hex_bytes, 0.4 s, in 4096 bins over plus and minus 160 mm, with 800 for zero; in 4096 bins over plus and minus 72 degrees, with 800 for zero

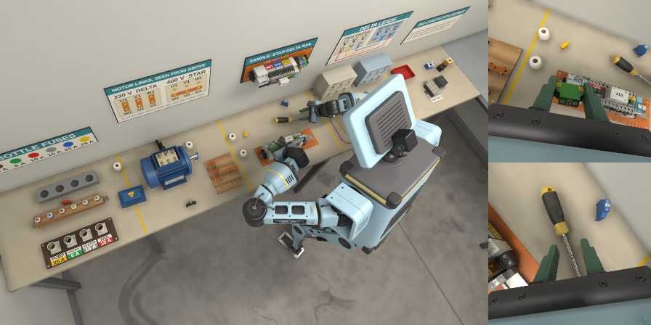R 530 1481 955, -48 84 27, 2 -30 95, 36. L 344 1387 700, -34 73 59, 85 -3 53, 41. Base. Camera 1560, 13 91 40, 99 -14 0

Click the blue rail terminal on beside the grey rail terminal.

890BA6A1A875939A3CB36800800800800800800B8B800800800
